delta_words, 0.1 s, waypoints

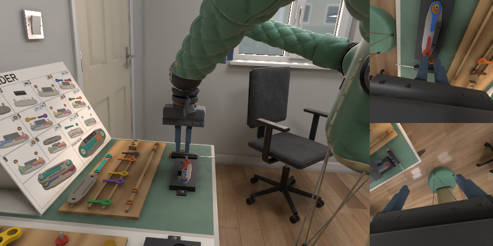R 143 76 915, 0 100 0, 34 0 94, 110. L 6 309 693, 0 100 0, -100 0 9, 15. Base. Camera 1190, 1 32 95, 100 -4 0

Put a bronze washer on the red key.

R away 1 tipaway 0 L right 12 down 8 near 4 tipaway 0 close 15 B500500500
